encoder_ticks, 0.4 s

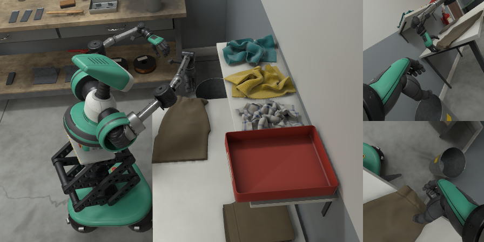R joints 127 -5 -109 43 113 -93 -20, 610 1 833, -29 -60 -74, 32 67 -67, 78, tips 15 0 124, 21 94 126, 4 94 125, -12 94 121, -28 95 107. L joints 109 67 -86 61 155 -79 -85, 622 356 855, 15 -47 -87, -26 83 -50, 57, tips 15 -11 124, 21 -83 125, 4 -83 125, -13 -84 122, -27 -85 109. Torso joints 84. Base. Camera -88 -1330 2241, 29 60 -74, 87 -49 -6
3492,1994,811,2533,3339,987,1820,78,15,0,124,21,94,126,4,94,125,-12,94,121,-28,95,107,3283,2805,1065,2741,3807,1148,1083,57,15,-11,124,21,-83,125,4,-83,125,-13,-84,122,-27,-85,109,84,0,0,2048

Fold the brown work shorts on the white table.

3486,2001,810,2551,3333,999,1829,79,15,-1,125,21,93,126,4,93,126,-12,94,121,-28,94,107,3283,2805,1065,2741,3807,1148,1083,57,15,-11,124,21,-83,125,4,-84,125,-13,-84,122,-27,-85,109,84,0,0,2048
